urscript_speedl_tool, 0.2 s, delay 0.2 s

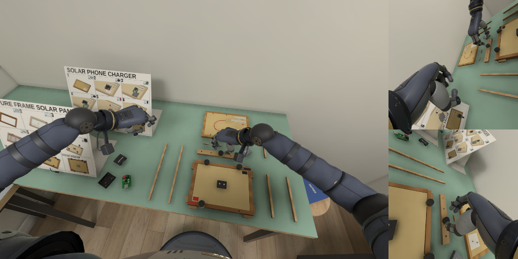R 117 602 367, -2 100 5, -78 -5 62, 33, tips 15 23 124, 23 71 125, 6 71 126, -10 40 66, -21 39 59. L -184 488 390, 12 94 32, -83 27 -49, 10, tips 18 -29 106, 18 -65 107, 7 -43 74, -10 -40 66, -21 -39 59. Base. Camera 678, 0 79 62, 100 0 0

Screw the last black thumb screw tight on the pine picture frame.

speedl(in_tool([-0.003, -0.001, 0.026, 0.00, 0.00, 0.00]), a=5) # right
rq_move(168) # right
set_thumb([0.000, 0.000, 0.000]) # right
set_index([0.000, 0.000, 0.000]) # right
set_middle([0.000, 0.000, 0.000]) # right
set_ring([0.000, 0.000, 0.000]) # right
set_little([0.000, 0.000, 0.000]) # right
speedl(in_tool([0.000, 0.000, 0.000, 0.00, 0.00, 0.00]), a=5) # left
rq_move(228) # left
set_thumb([0.000, 0.000, 0.000]) # left
set_index([0.000, 0.000, 0.000]) # left
set_middle([0.000, 0.000, 0.000]) # left
set_ring([0.000, 0.000, 0.000]) # left
set_little([0.000, 0.000, 0.000]) # left
set_base([0.000, 0.000, 0.00])
